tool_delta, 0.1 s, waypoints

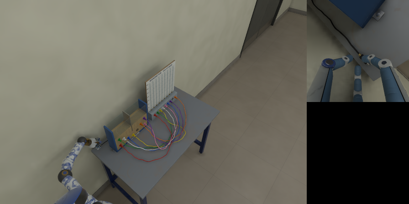R -556 1716 1104, 27 87 42, -45 50 -74, 25, tips 0 -22 147, 17 10 146, -17 10 147. Base. Camera 1768, -2 72 69, 100 3 0

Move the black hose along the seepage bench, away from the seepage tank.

R503490527500499499499t500501500i500500500m499500500 B500500500
